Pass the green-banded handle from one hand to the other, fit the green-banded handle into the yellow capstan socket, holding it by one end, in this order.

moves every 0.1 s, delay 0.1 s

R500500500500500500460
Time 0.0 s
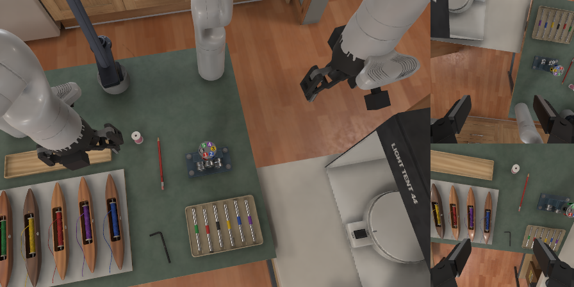C571 R436656296500600500595500532086e366563329 L557636323500600500405500468085e501561378

R504505497500500500460
R511512491500501500460
R518521485
R525527481500502500460
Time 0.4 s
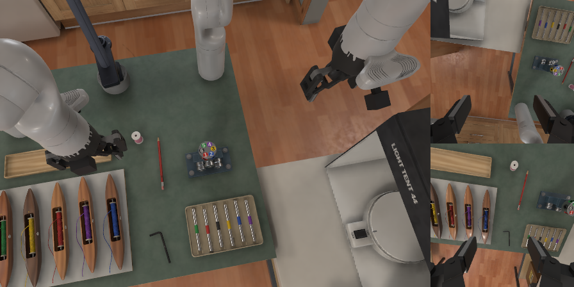C571 R440660293500600500595500531063e369564327 L557636323500600500405500468085e501561378

R529532478500503500470
R530533477
R530534477500502499500
R531534477500502499500
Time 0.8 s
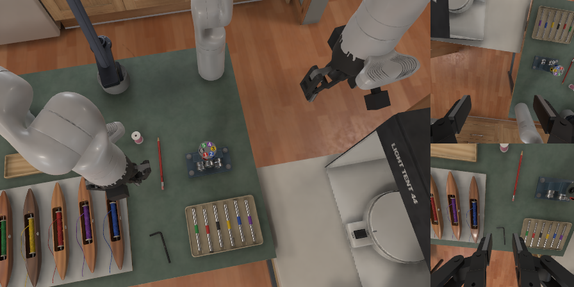C571 R454676282500600501596500528022e387575315 L557636323500600500405500468085e500561378

R531534476499502500500
R531534476499503500500
R531535478
R531536478500502499500e531534484
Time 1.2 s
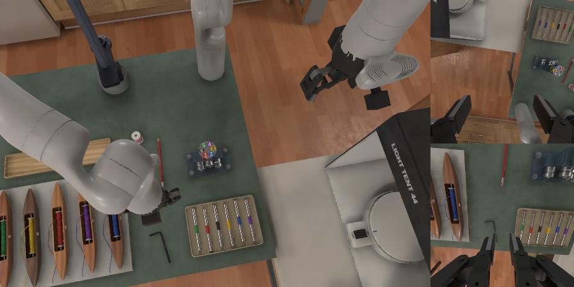C571 R468691271499600500597501524022e402589306 L557636323500600500405500468085e500561378

R530537478500502499500
R529537478499502499500
R526537480499503499500
R523535483
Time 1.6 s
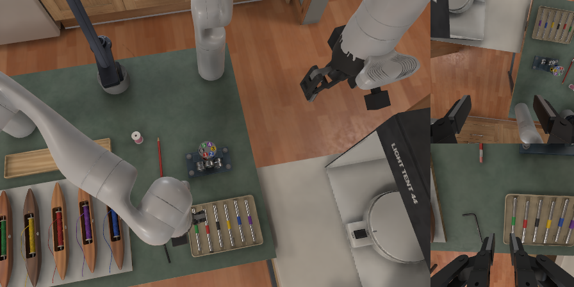C571 R481708262499600500598501521022e415607299 L557636323500600500405500468085e500561378

R518529486500501499500
R513521490500501499500
R508512494499501499500
hold
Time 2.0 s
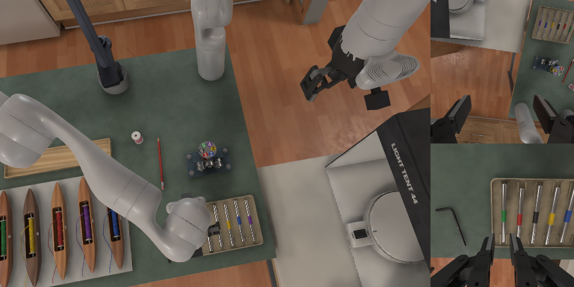C571 R487718257500600500598500519022e420620295 L557636323500600500405500468085e500561378

hold
hold
R500501499
R500508499
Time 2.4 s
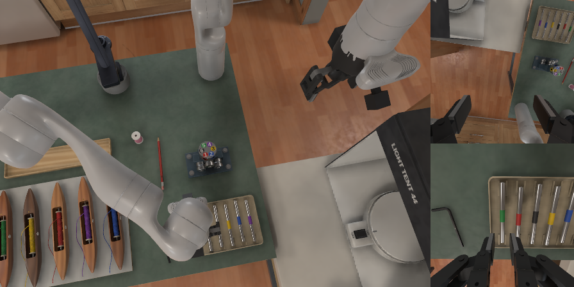C571 R487718257500600500598500519022e420619295 L557636323500600500405500468085e501561378

R500517499
R499523500
R500522500500501500500
R501516500
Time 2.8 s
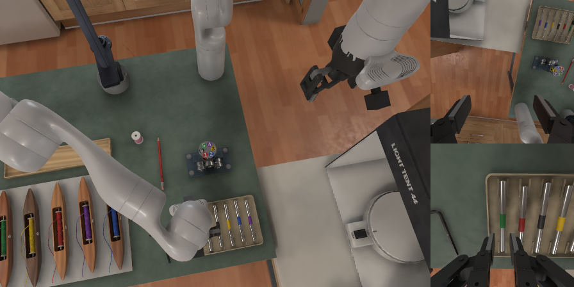C571 R487727257500600500598500518022e422623294 L557636323500600500405500468085e501561378

R500512500
R500507500
R500502500
hold
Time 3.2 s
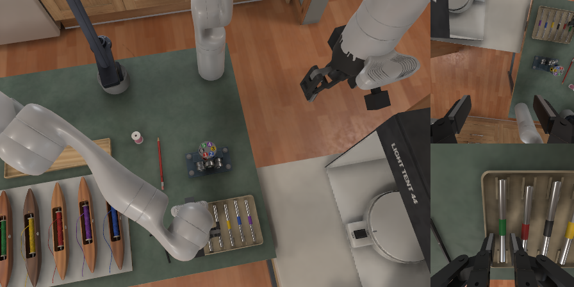C571 R487730257500600500598500518022e422625293 L557636323500600500405500468085e501561378

R500499500500500500478
hold
hold
hold
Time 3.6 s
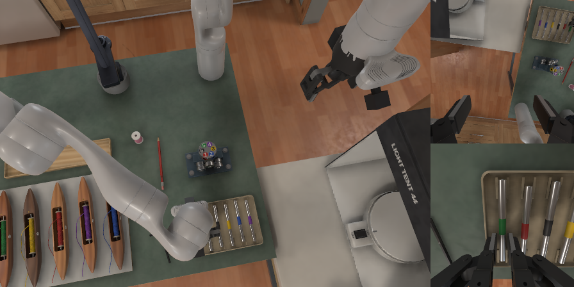C571 R487730257500600500598500518010e422625293 L557636323500600500405500468085e501561378

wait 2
R500498500
R500488500
R501475501 L500500500500500500460
R507464504502504498500 L499503498499498502460
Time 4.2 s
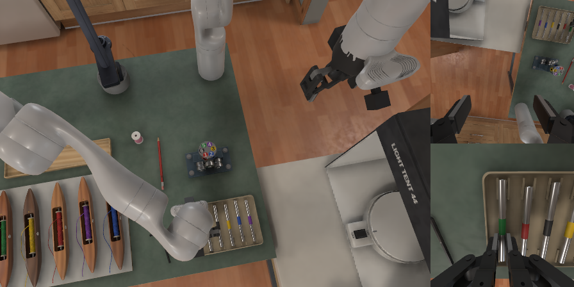C571 R487729257500600500598500518009e422624294 L557636323500600500405500468085e501561378

R511463509505509498500 L498507496497495504460
R514469513507513498500 L497511495495492506460
R517477516507516497500 L496512495494491507477
R518484517508517496500 L496514493494490508500
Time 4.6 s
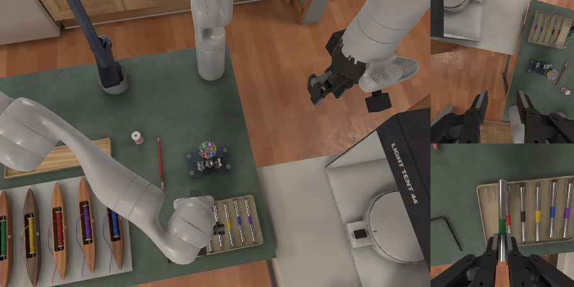C571 R492711261504600507600495502009e421621294 L556640321493600494409492460032e502561377

R520485517508516496500 L496515492493489508500
R519485514508516496500 L495515492493489509500
R519487516508516496500 L495514493493489509500
R519487516508516496500 L496515492492489509500
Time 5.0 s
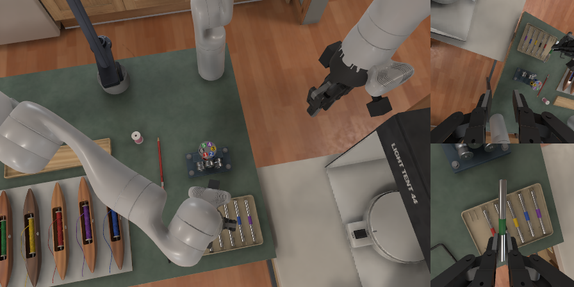C571 R500705268512598515597492479009e421623294 L554645318484597484417478449031e503561376

R520486517508516495500 L496515492492489509500
R520486515507517495500 L495515493493489509500
R519485515507517496500 L496514493493489508500
R519485516508516496500 L496514492492488508500
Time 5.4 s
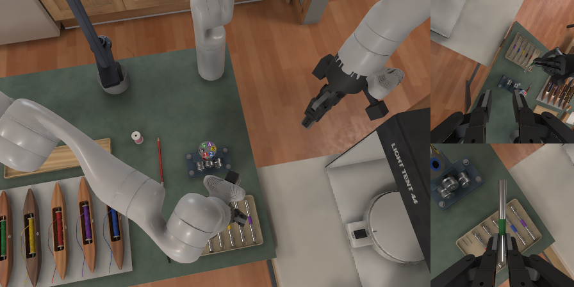C571 R508700275523595522588489454009e421620294 L552652314474592471431461439031e505562375

R519486516508516496500 L495515492493489509500
R519486515508516496500 L495515492493489509500
R519485515507516495500e495483510 L495515492493489509500
R519485515507516495500 L496514493492489508500
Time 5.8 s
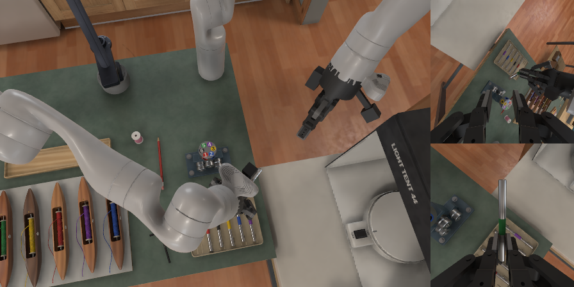C571 R518693283536590526570493429009e419614298 L549660310468583454451444433031e508562373

R519485515507516496500 L496514493493489508500
R517487514507515496500 L496513494494490508500
R516488513506514496500 L496512494494492507500
R512490509505511497500 L498508496495493505500
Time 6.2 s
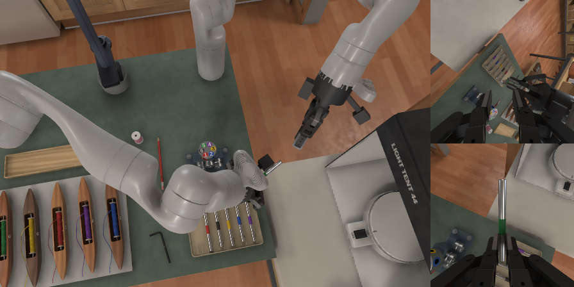C571 R526687290547584525551497414009e417607302 L548666307467574441470433432031e512563371

R508493507504507498500 L498506497497495503500
R504497503
R501499501500501499500
hold
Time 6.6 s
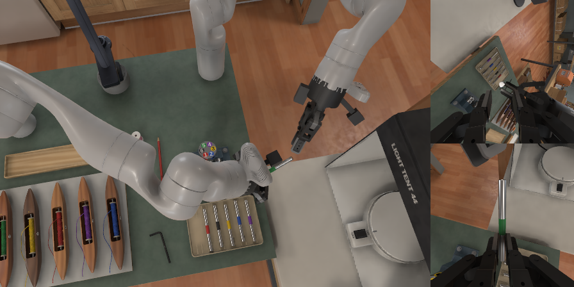C571 R529684292552582525543500410009e416606303 L547668306468570437476429433031e512564370

R500500500 L500500500
L499501499
L497506495500500501500
L495511491
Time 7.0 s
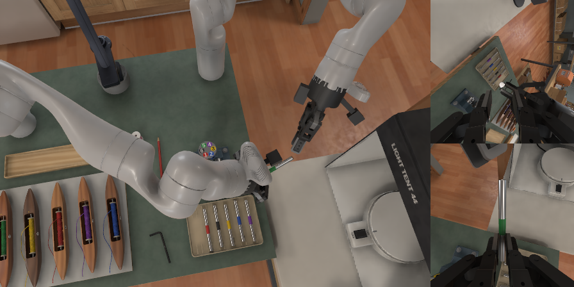C571 R529684292552582524542500409009e416605303 L547668306468570437476429434031e512564370

L494513489
L495512488
L496511491
L497507494
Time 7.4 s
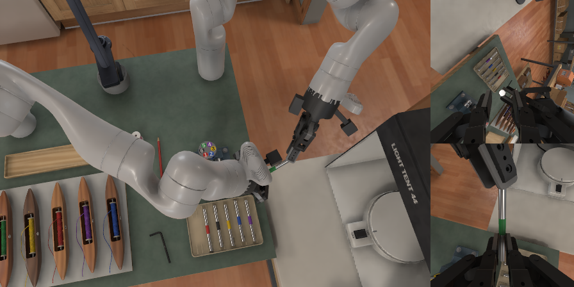C571 R529684292552582524543500409009e416605303 L545674301467570437477429434031e514566365

L498504497
L499501499
hold
L500499500500500500469
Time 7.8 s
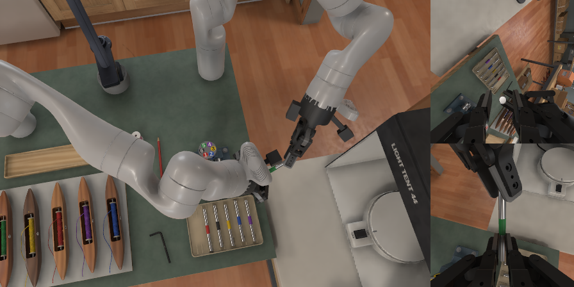C571 R529684292552582524543500409009e416605303 L544676299467570437477429433031e514566364

hold
hold
hold
hold
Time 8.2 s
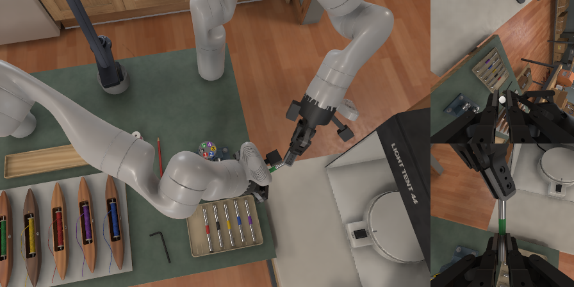C571 R529684292552582524542500409009e416605303 L544676300467570437477429433009e514566364

hold
R500500500500500500522
hold
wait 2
L500500500
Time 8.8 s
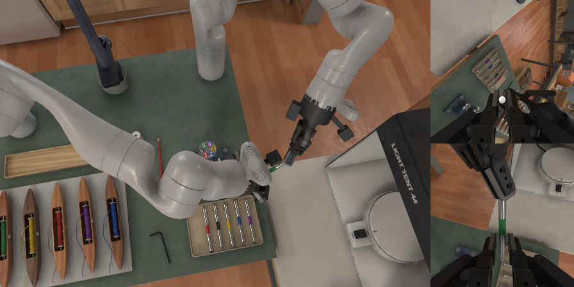C571 R529684292552582524542500409027e416605303 L544676299467570437477429433009e514566364

hold
R499499500
R495491497
R488482494
R479475490
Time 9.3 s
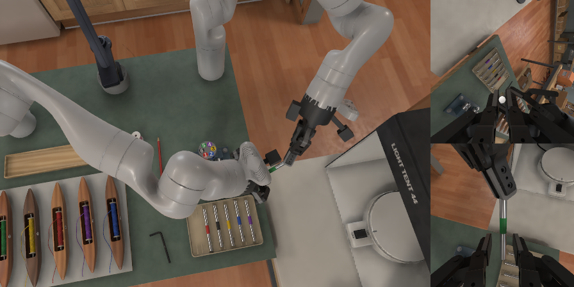C571 R527682291552582524542500409031e414602303 L544676299467570437477429433009e514566364

R471476490 L499500501
R462483487 L493504507503501501500
R457489486 L485508515506501502500
R458494486 L478512523509502503500
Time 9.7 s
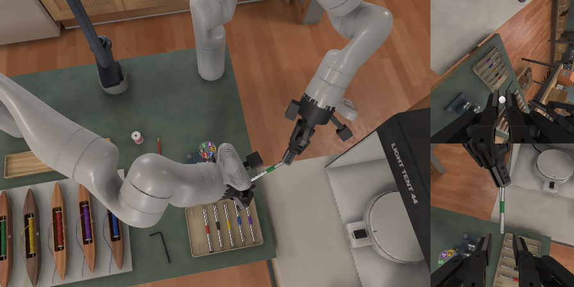C571 R516673287552582524542499409031e404593302 L543677301466571438477430432009e514566364

R462494489 L474515529511502503500
R471496491e481487500 L472515529512503503500
R480497494e489492501 L474514527511503503500
R490499498 L479511522509502503500
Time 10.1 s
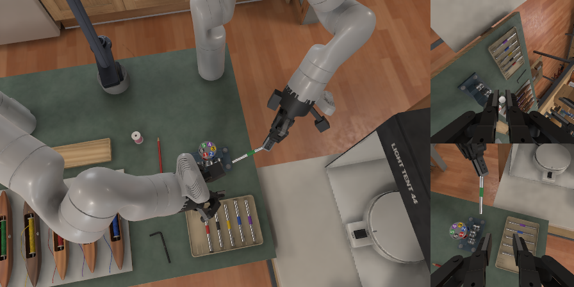C571 R498670281553582524542499409031e391583301 L530683314460579453477442422009e509564368

R497500498 L486508515506501502500
L493504507504501501500
hold
hold
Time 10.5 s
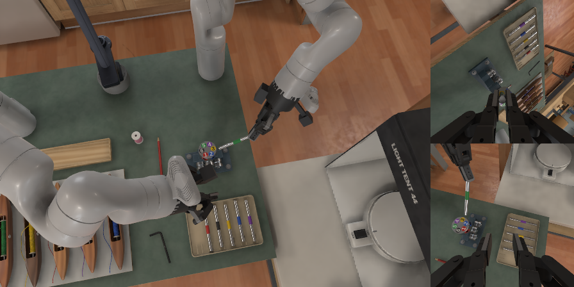C571 R496670281552582524542500409031e390583301 L525686319458581460477448418009e508564369

L500500500
R500500500
L499501500500500501500
L497501499
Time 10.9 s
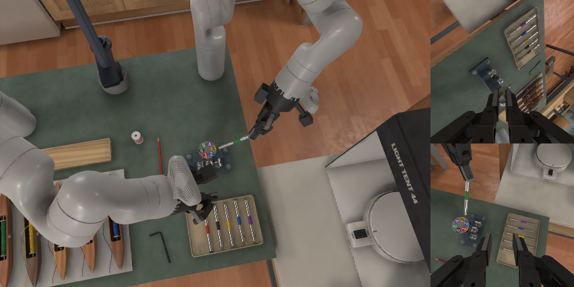C571 R496670281552582524542500409031e390583301 L525687320457581460478448418009e508564368

L496502499500500501500
L496503499
L496503499
L495503499
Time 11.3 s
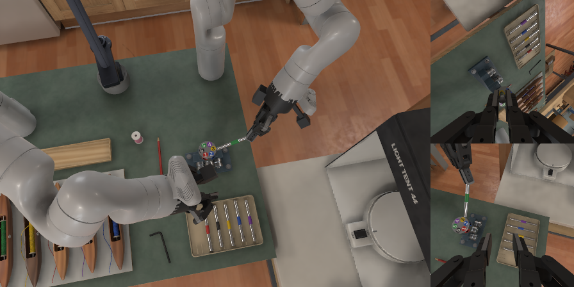C571 R496670281552582524542500409031e390583301 L523688319457581460478448418009e508564367

L495503499
L496503500
L496503500
L496504499
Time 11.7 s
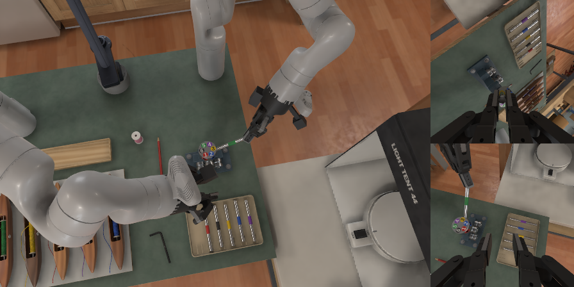C571 R496670281552582524542500409031e390583301 L521689319457581460478447418009e508564367

L496503499
L496503499
L496503499
L497502500
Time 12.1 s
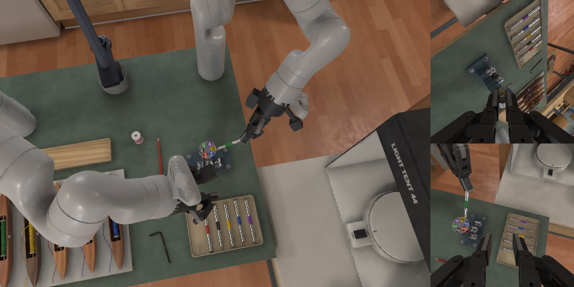C571 R496670281552582524542500409031e390583301 L519691318457581460478447418009e508564366

L498501500
L497502500
L497502499
L500500500
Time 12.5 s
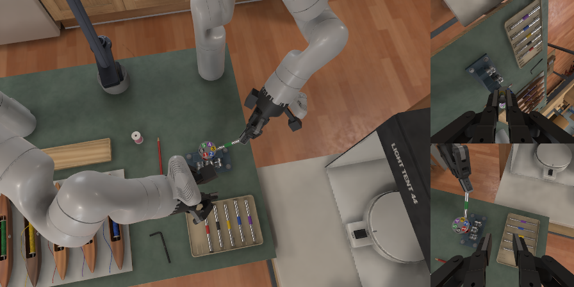C571 R496670281552582524542500409031e390583301 L519691318457581460478447418009e508564366

hold
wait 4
L500500500500500500522
hold
hold
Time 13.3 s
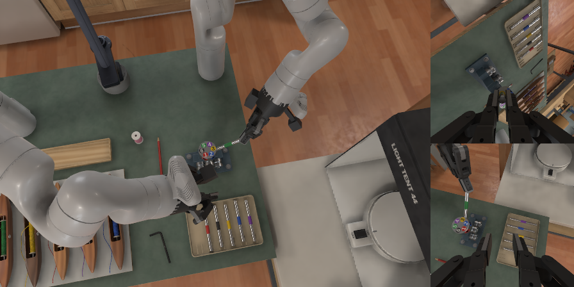C571 R496670281552582524542500409031e390583301 L519691318457581460478447418013e508564366

hold
hold
L503495502
L507487506
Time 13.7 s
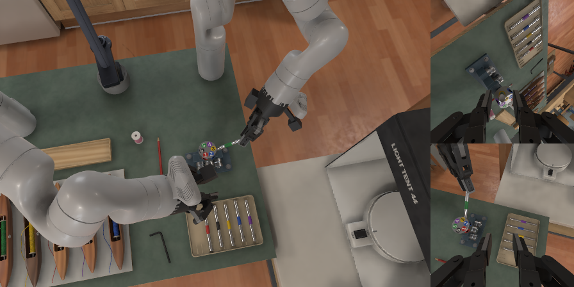C571 R496670281552582524542500409031e390583301 L520690319457581460478447418031e508564367

L512477510
L515469511
L517466509
L515466505
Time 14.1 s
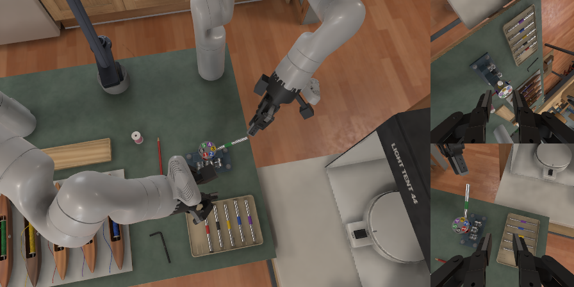C571 R496670281552582524542500409031e390583301 L525679323457581459478447418031e506562375

L512471502
L509479501
L505488501
hold
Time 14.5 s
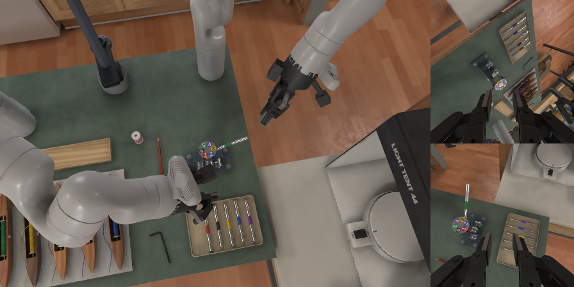C571 R496670281552582524542500409031e390583301 L530668324457581460478447418031e504560382

hold
hold
hold
hold
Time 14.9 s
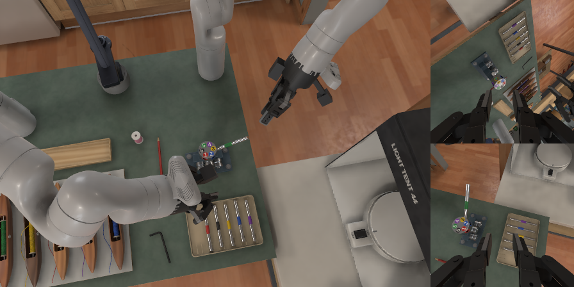C571 R496670281552582524542500409031e390583301 L530668324457581460478447418031e504560382

hold
hold
hold
hold
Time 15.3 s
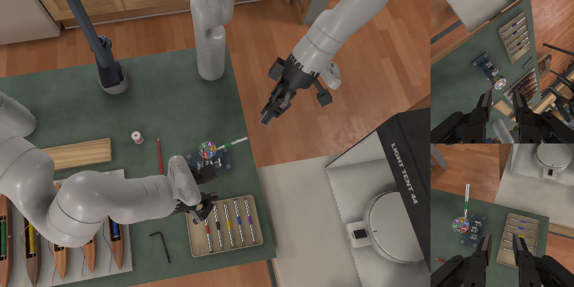C571 R496670281552582524542500409031e390583301 L530668324457581460478447418031e504560382

done
